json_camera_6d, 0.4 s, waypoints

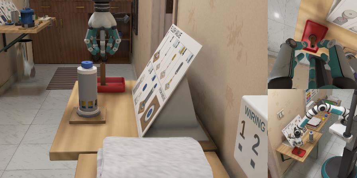R -120 -149 1219, -1 94 33, -51 28 -81, 54, tips 0 -35 146, 33 -10 146, 21 29 146, -20 28 146, -34 -11 146. Camera 1157, 2 -94 -33
{"arm": {"position": [-0.120, -0.149, 1.219], "rotation": [0.861, 0.181, -0.476, -0.509, 0.279, -0.814], "gripper": 0.054, "thumb": [0.000, -0.035, 0.146], "index": [0.033, -0.010, 0.146], "middle": [0.021, 0.029, 0.146], "ring": [-0.020, 0.028, 0.146], "little": [-0.034, -0.011, 0.146]}}

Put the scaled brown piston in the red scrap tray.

{"arm": {"position": [-0.119, -0.198, 1.202], "rotation": [0.860, 0.183, -0.476, -0.509, 0.275, -0.816], "gripper": 0.057, "thumb": [0.000, -0.036, 0.146], "index": [0.034, -0.011, 0.146], "middle": [0.022, 0.030, 0.146], "ring": [-0.021, 0.029, 0.146], "little": [-0.035, -0.012, 0.146]}}
